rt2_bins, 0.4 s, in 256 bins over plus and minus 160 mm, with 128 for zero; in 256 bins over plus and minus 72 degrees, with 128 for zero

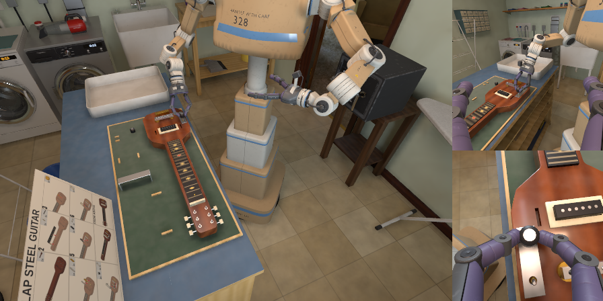R 334 -271 95, 51 36 -78, 57 -82 0, 15, tips 0 -14 145, 0 17 145. L 380 128 372, -25 -97 -7, -97 25 0, 126, tips 0 75 146, 0 -74 147. Base. Camera 1205 325 888, -65 -27 -71, -38 93 -1

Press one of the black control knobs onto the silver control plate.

0 127 128 122 127 129 128 254 128 128 128 128 128 128 128 128 128 128 128 128 0 128 128 128 128 128 128 128 128 128
